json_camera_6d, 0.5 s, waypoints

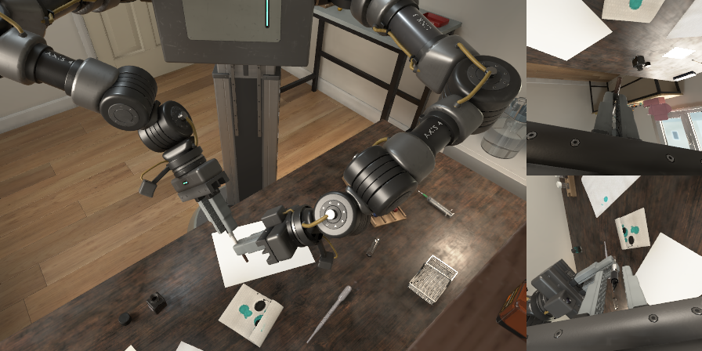R -71 93 657, 49 86 17, -61 20 77, 25. L -39 133 661, -79 35 51, -38 38 -84, 7. Base. Camera 707, 0 -71 -71
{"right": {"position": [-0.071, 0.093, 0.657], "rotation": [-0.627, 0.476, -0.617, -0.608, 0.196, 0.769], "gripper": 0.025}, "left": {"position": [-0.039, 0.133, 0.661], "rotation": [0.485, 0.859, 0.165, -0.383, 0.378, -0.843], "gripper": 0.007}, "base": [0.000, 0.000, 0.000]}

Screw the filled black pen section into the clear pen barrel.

{"right": {"position": [-0.071, 0.093, 0.657], "rotation": [-0.627, 0.476, -0.617, -0.608, 0.196, 0.769], "gripper": 0.000}, "left": {"position": [-0.039, 0.133, 0.661], "rotation": [0.484, 0.860, 0.164, -0.383, 0.376, -0.844], "gripper": 0.000}, "base": [0.000, 0.000, -0.001]}
